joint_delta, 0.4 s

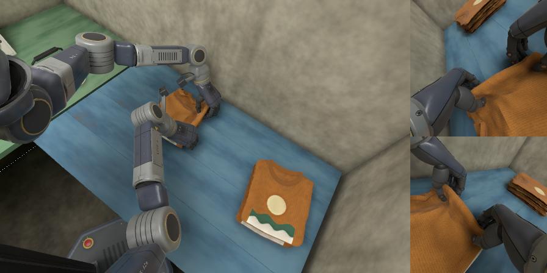R joints -50 53 -36 42 -8 -83 110, 442 262 800, 8 28 -96, 87 -49 -7, 20, tips 15 28 125, 21 63 126, 4 62 125, -13 62 122, -28 67 109. L joints 50 71 -91 48 105 -67 -66, 555 336 798, -15 8 -99, -52 84 14, 18, tips 16 -29 125, 21 -62 126, 4 -63 126, -13 -62 121, -28 -63 109. Torso joints 562. Base. Camera 244 -148 1531, 31 44 -84, 90 -43 11

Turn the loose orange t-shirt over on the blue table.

R498499505498506510504483t501510500i500491500m500491500r500492500l500490500 L496508488503485496517482t499492500i500509500m500509500r500508500l500508500 B500500500
